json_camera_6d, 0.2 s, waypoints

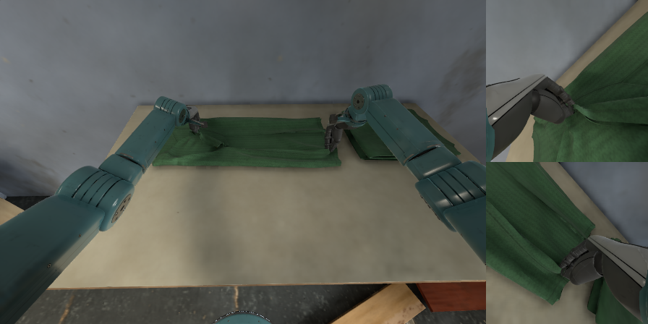R 311 -47 681, 0 86 52, 0 -52 86, 0, tips 13 47 121, 22 55 125, 4 57 126. L -183 -125 748, 0 52 85, 0 85 -52, 0, tips 15 -45 122, 22 -56 125, 4 -55 124. Base. Head 0 49. Camera 513, 0 -66 -75
{"right": {"position": [0.311, -0.047, 0.681], "rotation": [-1.000, 0.003, 0.001, -0.001, -0.517, 0.856], "gripper": 0.000, "thumb": [0.013, 0.047, 0.121], "index": [0.022, 0.055, 0.125], "middle": [0.004, 0.057, 0.126]}, "left": {"position": [-0.183, -0.125, 0.748], "rotation": [1.000, 0.003, 0.001, -0.002, 0.853, -0.522], "gripper": 0.000, "thumb": [0.015, -0.045, 0.122], "index": [0.022, -0.056, 0.125], "middle": [0.004, -0.055, 0.124]}, "base": [0.000, 0.000, 0.000], "head": [-0.001, 0.849]}

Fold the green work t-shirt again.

{"right": {"position": [0.311, -0.049, 0.681], "rotation": [-1.000, 0.004, 0.001, -0.001, -0.530, 0.848], "gripper": 0.013, "thumb": [0.015, 0.030, 0.124], "index": [0.021, 0.062, 0.125], "middle": [0.005, 0.062, 0.125]}, "left": {"position": [-0.183, -0.126, 0.746], "rotation": [1.000, 0.003, 0.001, -0.002, 0.853, -0.522], "gripper": 0.014, "thumb": [0.015, -0.031, 0.125], "index": [0.021, -0.063, 0.126], "middle": [0.004, -0.063, 0.126]}, "base": [0.000, 0.000, 0.000], "head": [-0.002, 0.849]}
